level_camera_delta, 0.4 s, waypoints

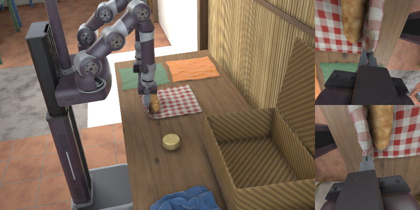R -127 926 1448, -13 99 6, 98 12 17, 2. L -164 925 1671, -10 99 -11, -98 -12 -14, 9. Base. Camera 1011, -4 54 84, 100 8 0

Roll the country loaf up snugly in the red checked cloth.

R499499499505501492499 L500500500500499491496 B500500500
